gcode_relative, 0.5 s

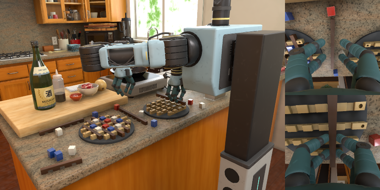R 327 -74 60, 1 1 -100, 0 -100 -1, 8, tips 19 -12 130, 19 13 131, -19 12 130, -19 -12 130. L 470 155 120, 0 0 -100, -4 -100 0, 28, tips 19 22 131, 19 -22 131, -19 -22 131, -19 22 131. Base. Camera -427 784 469, 73 -61 -32, -65 -76 -2

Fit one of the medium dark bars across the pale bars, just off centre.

T1 G91 G1 X-2.1 Y0.5 Z-2.4 A0.0 B0.0 C0.4 S0.0
T1 M100 (index) 0.0 -1.0 -1.0
T1 M100 (ring) 0.0 1.0 0.0
T2 G91 G1 X0.0 Y0.0 Z0.0 A0.0 B0.0 C0.0 S27.9
